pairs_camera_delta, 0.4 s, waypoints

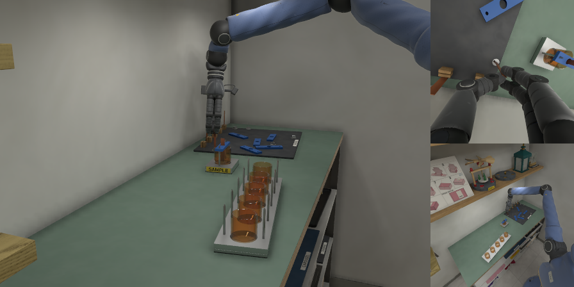R -9 -56 1503, -6 100 -4, 3 -4 -100, 0, tips 0 -4 174, 15 6 177, -15 4 177. Base. Camera 415, 0 -97 -25

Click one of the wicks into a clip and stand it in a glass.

position x=-1 y=-10 z=-3 rotation rx=+0.0 ry=+0.0 rz=-0.1 thumb thumb_x=+0 thumb_y=+15 thumb_z=-7 index index_x=+0 index_y=-14 index_z=-6 middle middle_x=+0 middle_y=-12 middle_z=-5 | base forward=+0 left=+0 turn_left=+0.0
